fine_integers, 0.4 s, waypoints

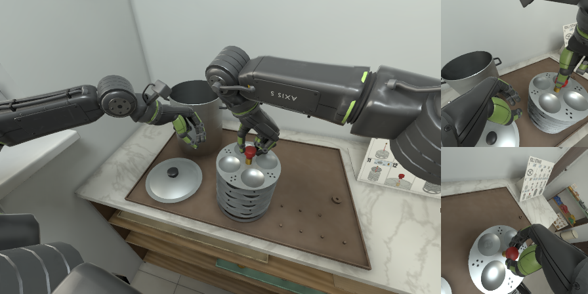R 455 104 1104, -9 15 -98, 52 -84 -17, 25, tips 15 26 124, 24 65 125, 6 67 125, -10 43 56, -22 42 51. L 433 252 1098, -1 -49 -87, -100 1 0, 12, tips 15 -33 125, 24 -60 125, 6 -60 125, -10 -40 66, -22 -39 59. Base. Camera 100 39 1440, 67 29 -68, 40 -92 0
45509,10444,110447,-28588,-8127,637,2517,1532,2565,12410,2391,6500,12538,647,6664,12490,-990,4276,5575,-2191,4215,5054,43307,25224,109767,19238,-19326,5043,1228,1521,-3295,12484,2371,-6035,12532,597,-6010,12546,-987,-4013,6584,-2172,-3945,5917,0,0,0

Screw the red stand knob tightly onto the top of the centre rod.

45367,10201,110443,-29061,-6625,637,3298,1494,2168,12455,2397,7022,12552,650,7140,12474,-990,4176,5575,-2157,4216,5043,43255,25138,109807,19359,-19184,5171,1280,1537,-3300,12485,2372,-6047,12536,595,-6006,12543,-991,-4023,6532,-2101,-3951,5941,1,-55,-2
